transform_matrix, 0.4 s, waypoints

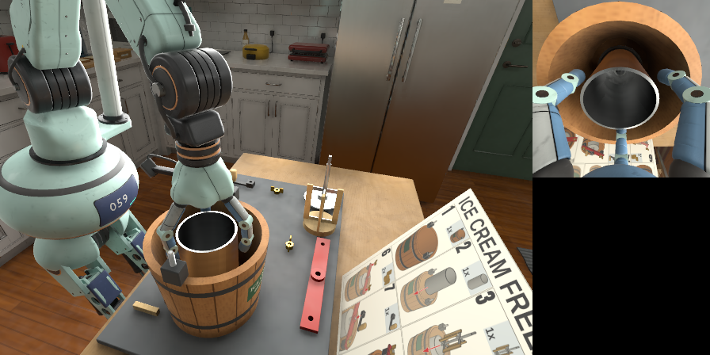R 431 -171 164, -1 1 -100, 50 87 0, 110, tips 0 -63 147, 55 31 147, -55 32 147. Base. Camera 616 -480 499, -23 82 -53, 96 28 2
matrix: -0.866 0.499 -0.010 0.431 0.499 0.866 0.008 -0.171 0.013 0.002 -1.000 0.164; gripper: 0.110; thumb: 0.000 -0.063 0.147; index: 0.055 0.031 0.147; middle: -0.055 0.032 0.147
base: 0.000 0.000 0.000

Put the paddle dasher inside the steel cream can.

matrix: -0.866 0.499 -0.010 0.431 0.499 0.866 0.008 -0.170 0.012 0.002 -1.000 0.209; thumb: 0.000 -0.064 0.147; middle: -0.054 0.032 0.147
